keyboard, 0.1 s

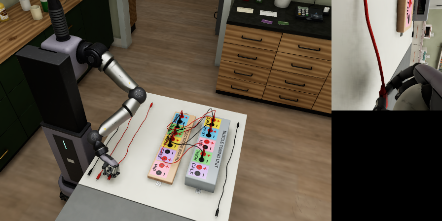R -250 1156 744, -15 77 -62, 97 0 -23, 2, tips 16 28 91, 15 48 92, 6 37 53, -8 35 47. Base. Camera 1185, 0 69 72, 100 -1 0

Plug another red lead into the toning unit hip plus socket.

> d6 r15 w9 x2 thumb 0 -3 2 index 0 2 2 ring 0 1 -1
